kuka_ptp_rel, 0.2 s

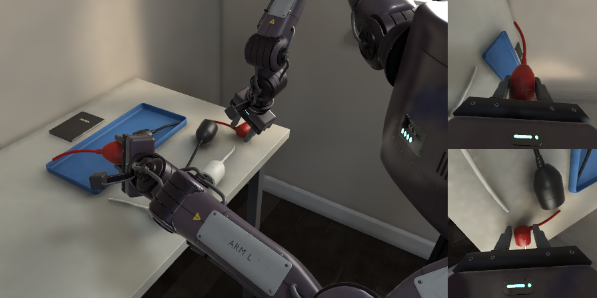R joints -9 122 -31 137 -49 -30 98, 286 -474 26, 17 -43 -89, 51 -73 45, 44. L joints 58 -2 -71 64 -20 -5 -53, 588 -297 127, 36 -88 -29, -15 -36 92, 49. Torso joints 660. Camera 516 388 618, -17 -79 -59, -98 20 0

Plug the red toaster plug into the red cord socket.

R: PTP_REL {A1 -0.29, A2 -0.21, A3 0.38, A4 -0.05, A5 -0.46, A6 -0.19, A7 0.22}
R: GRIP(4.4)
L: GRIP(39.6)
